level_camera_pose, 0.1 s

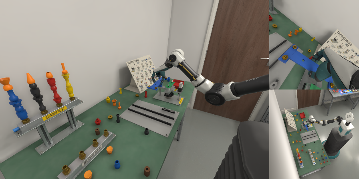R 165 342 805, 0 100 -1, -84 0 53, 32, tips 15 23 124, 24 69 126, 6 69 125, -10 42 56, -22 41 51. Base. Camera 510, -1 44 90, 100 1 0
R541586451500600499416500553032t500500500i500500500m500500500r500500500l500500500 B500500500

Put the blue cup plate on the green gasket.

R554585458500600499416500554017t504535487i497480494m499483493r500501500
